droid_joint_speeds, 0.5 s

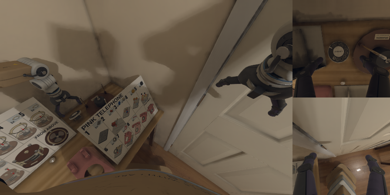R joints 155 18 -114 138 -77 28 -31, 323 -270 1220, 37 -37 -85, -71 -71 0, 126, tips 0 -74 146, 0 74 147. L joints 89 51 -116 60 -65 12 -108, 418 514 909, 1 0 -100, 87 -49 0, 97, tips 0 57 146, 0 -57 147. Torso joints 595. Base. Camera 93 9 1461, 64 6 -77, 9 -100 0

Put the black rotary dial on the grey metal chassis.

[0.00, 0.00, 0.00, 0.00, 0.00, 0.00, 0.00, 0.00, 0.000, 0.000, 0.000, 0.000, 0.000, 0.000, -0.23, -0.07, -0.01, -0.16, 0.20, 0.03, -0.03, 0.24, 0.000, -0.002, 0.000, 0.000, 0.003, 0.000, 0.000, 0.000, 0.000, 0.000]
